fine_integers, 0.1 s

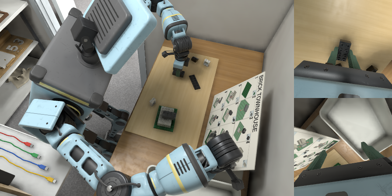R 620 -268 213, -1 -1 -100, -52 -85 1, 110. L 448 287 30, 0 0 -100, 13 99 0, 31. Base. Camera 490 -487 986, -16 51 -85, 97 23 -4
62018,-26821,21332,30119,-8528,-52,11000,44829,28653,2976,-2008,-31306,43,3089,0,0,0

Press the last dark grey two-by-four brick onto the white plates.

62018,-26820,21329,30118,-8528,-52,11000,44829,28654,3076,-2009,-31306,47,19,-2,5,0
